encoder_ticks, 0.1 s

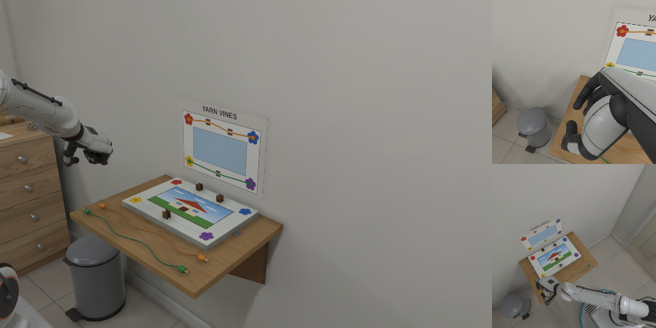R joints -39 -1 117 -16 21 53, 518 412 200, 0 51 -86, 100 0 0, 14, tips 24 41 155, 25 91 157, 9 62 105, -14 57 94, -30 56 85. Torso joints 416. Base. Camera -66 -666 690, 75 54 -39, 60 -80 4
1606,2033,3384,1861,2281,2652,14,24,41,155,25,91,157,9,62,105,-14,57,94,-30,56,85,416,0,0,2048

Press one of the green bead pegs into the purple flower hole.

1606,2031,3380,1862,2287,2648,14,24,41,155,25,91,157,9,61,106,-14,57,94,-30,56,85,391,0,0,2048
